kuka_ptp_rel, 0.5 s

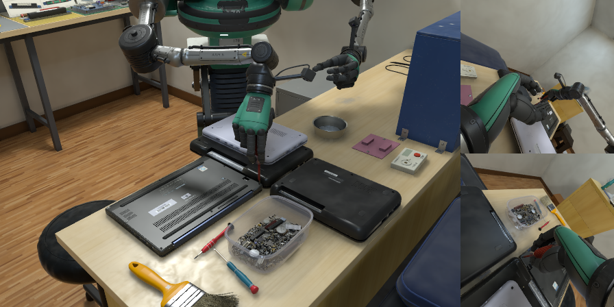R joints 73 12 -75 82 29 -93 86, 578 3 97, -3 1 -100, 92 -40 -3, 10, tips 16 33 124, 24 58 125, 6 58 124, -10 43 56, -22 42 51. L joints -66 58 31 138 41 22 95, 363 211 207, 37 -93 -2, -93 -36 -3, 42, tips 15 -18 124, 23 -75 126, 6 -75 125, -10 -40 66, -21 -39 60. Torso joints 228. Base. Camera 1373 -137 584, -85 8 -51, 11 99 -2

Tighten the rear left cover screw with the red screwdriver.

R: PTP_REL {A1 0.14, A2 -14.00, A3 5.71, A4 -20.05, A5 -3.75, A6 -14.50, A7 22.08}
R: GRIP(0.6)
L: PTP_REL {A1 0.05, A2 -0.03, A3 -0.04, A4 0.06, A5 0.01, A6 -0.08, A7 -0.07}
L: GRIP(42.0)
